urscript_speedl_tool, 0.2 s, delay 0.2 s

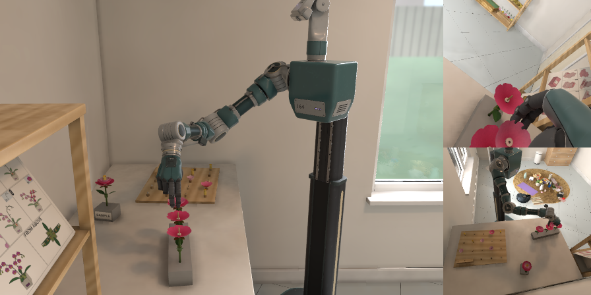R -145 515 1175, 0 100 -1, 4 -1 -100, 46, tips 15 16 124, 24 78 125, 7 77 125, -10 43 56, -22 42 51. Base. Camera 727, 0 28 96, 100 0 0

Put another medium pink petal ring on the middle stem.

speedl(in_tool([0.005, -0.006, 0.022, 0.04, 0.01, 0.00]), a=5)
rq_move(171)
set_thumb([0.000, 0.000, 0.000])
set_index([0.000, 0.000, 0.000])
set_middle([0.000, 0.000, 0.000])
set_ring([0.000, 0.000, 0.000])
set_little([0.000, 0.000, 0.000])
set_base([0.000, 0.000, 0.00])
